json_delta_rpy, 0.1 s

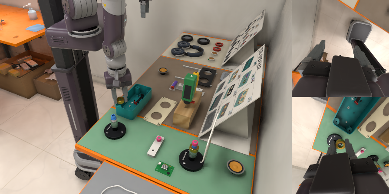R 228 -317 928, 1 1 -100, 89 45 2, 31. L 182 399 1052, 0 0 -100, 0 -100 0, 94. Base. Camera 461 -960 1462, -15 77 -61, 98 20 0

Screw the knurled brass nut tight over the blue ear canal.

{"right": {"position": {"x": -4.0, "y": -14.6, "z": -1.1}, "rotation": {"roll": 0.3, "pitch": 0.1, "yaw": -1.3}, "grip": 0.22}, "left": {"position": {"x": -0.4, "y": -0.3, "z": 0.2}}}
